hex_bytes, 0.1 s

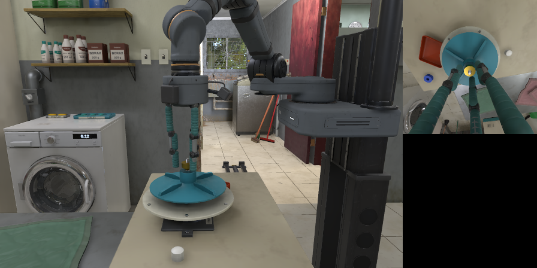R -34 208 625, 0 100 1, 51 0 -86, 39. Camera 350, 0 22 98, 100 1 0

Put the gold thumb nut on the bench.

7FD8038008018027F5FFE
